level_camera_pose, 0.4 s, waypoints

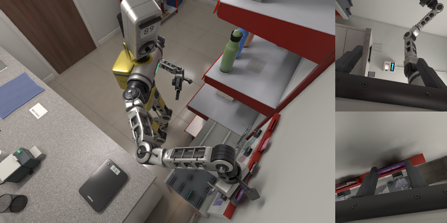R 217 641 36, 40 82 -40, -71 0 -70, 54. L 19 854 652, -13 -12 -98, 2 -99 12, 110. Base. Camera 1843, -5 86 51, 100 5 0
R554660259540582460429500430054 L505713413487488402502401512110 B500500500

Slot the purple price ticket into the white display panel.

R554663259540583460429500430052
